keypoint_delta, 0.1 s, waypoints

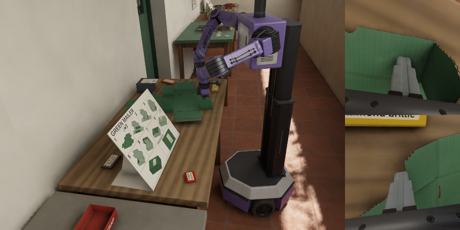R 142 743 1783, 1 97 -25, 0 -25 -97, 0. L 140 766 1497, 0 100 -1, 0 -1 -100, 0. Base. Camera 781, -4 48 88, 100 8 0

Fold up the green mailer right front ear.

R499482487498486453498479456 L500504498500500504500500504 B500500500
